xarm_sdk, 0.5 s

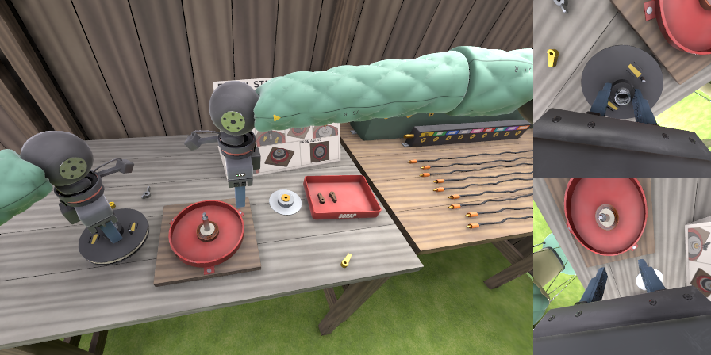R 668 133 150, 0 0 -100, 100 -1 0, 56. L 653 420 85, 0 0 -100, -86 -50 0, 38. Base. Camera 301 167 560, 69 -18 -70, -20 -98 6
right.set_servo_cartesian([668.2, 133.1, 149.6, -180.0, 0.2, 89.3])
right.set_gripper_position(431)
left.set_servo_cartesian([653.3, 420.3, 84.6, 179.9, -0.2, -59.7])
left.set_gripper_position(293)
base.move(0.0, 0.0, 0.0)

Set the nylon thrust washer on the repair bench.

right.set_servo_cartesian([652.3, 217.5, 102.0, -180.0, 0.0, 89.3])
left.set_servo_cartesian([653.6, 463.0, 32.6, 180.0, -0.1, -59.7])
left.set_gripper_position(1)
base.move(0.0, 0.1, 0.0)
